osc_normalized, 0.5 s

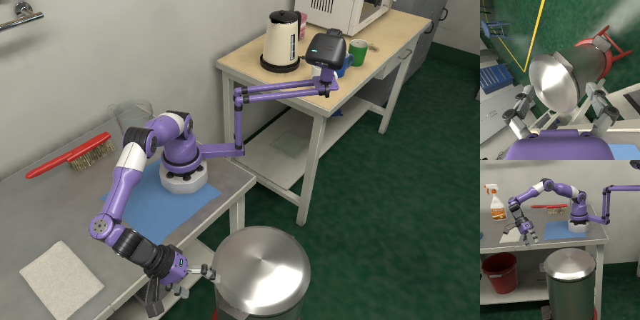R 427 60 894, 9 63 -78, -5 -78 -63, 82. Camera 813 108 1645, -72 6 -69, 8 100 0

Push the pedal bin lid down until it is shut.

[-0.001, -0.006, 0.068, -0.046, 0.008, -0.005, -1.00]
